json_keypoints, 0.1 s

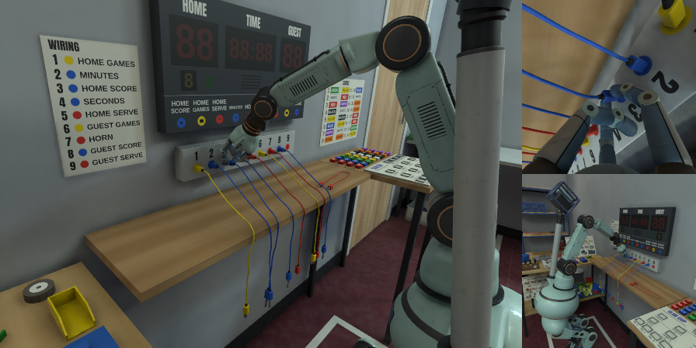R 590 83 991, 59 -5 -80, 80 -5 59, 21, tips 0 28 102, 14 2 145, -12 1 145. Base. Camera -92 719 1262, 62 -72 -32, -74 -67 5
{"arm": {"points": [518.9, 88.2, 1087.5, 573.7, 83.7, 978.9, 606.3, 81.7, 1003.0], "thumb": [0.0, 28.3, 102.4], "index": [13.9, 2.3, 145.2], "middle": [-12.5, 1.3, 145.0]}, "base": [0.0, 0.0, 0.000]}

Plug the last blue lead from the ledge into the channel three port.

{"arm": {"points": [520.1, 88.2, 1087.4, 572.4, 83.9, 976.9, 610.1, 81.6, 1004.9], "thumb": [0.0, 28.2, 101.6], "index": [19.4, 5.8, 144.7], "middle": [-18.4, 4.8, 144.5]}, "base": [0.1, 0.0, 0.000]}
